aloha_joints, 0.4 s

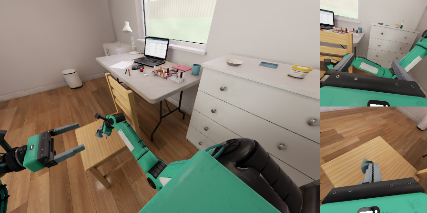R joints 29 -10 -4 85 18 -68 123, 757 -54 600, 64 45 -62, 75 -56 36, 2. L joints 30 20 -19 117 -80 70 -39, 496 23 852, -3 -100 -8, -100 3 -2, 110. Torso joints 374. Camera 121 -54 1178, 60 -50 -62, -64 -77 0
[0.527, 0.356, -0.323, 2.051, -1.405, 1.214, -0.676, 1.00, 0.500, -0.170, -0.065, 1.481, 0.311, -1.193, 2.140, 0.02, 0.374]

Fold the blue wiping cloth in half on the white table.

[0.526, 0.357, -0.323, 2.051, -1.405, 1.214, -0.676, 1.00, 0.517, -0.178, -0.067, 1.488, 0.298, -1.227, 2.159, 0.00, 0.374]
